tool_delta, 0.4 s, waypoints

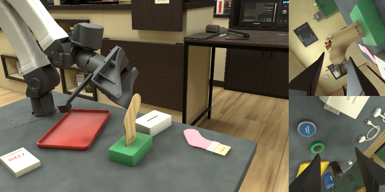R -537 185 85, 39 86 -34, 92 -37 14, 75. L -53 209 520, 71 18 -68, 35 75 56, 52. Camera 318, -1 36 93, 100 3 0

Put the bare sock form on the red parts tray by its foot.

L498501522495494498500
